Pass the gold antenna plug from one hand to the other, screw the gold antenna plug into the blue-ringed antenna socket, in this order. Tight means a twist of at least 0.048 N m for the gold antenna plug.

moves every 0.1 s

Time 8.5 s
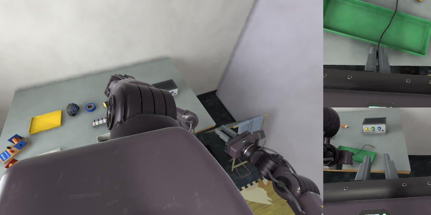C553 R560639329457536583588500547024e579586195 L510684347484584551595500530003e461593339

hold
L501498496
hold
hold
L500497496500499501521
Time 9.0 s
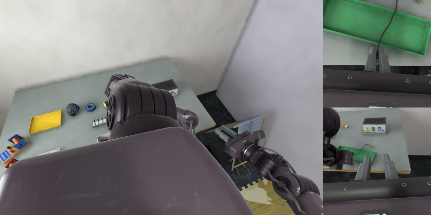C553 R560639329457536583588500547024e579586195 L511684347484584551595500530003e461593339

hold
hold
hold
hold
hold
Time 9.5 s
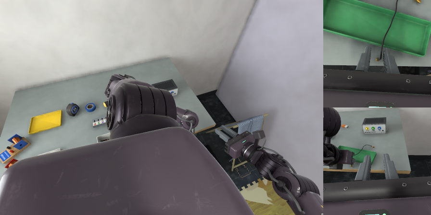C553 R560639329457536583588500547024e579586195 L510684347484585551595500531024e461593339

hold
hold
hold
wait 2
L501498495e495487507
Le487492499
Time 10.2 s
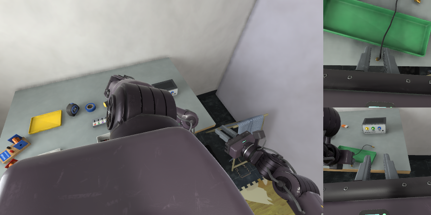C553 R560639329457536583588500547024e579586195 L511684347484584551595500531024e459594337

Le485492498
L500498496501500500500e487489501
Le490487504
L500499498e493486505
Le495486506
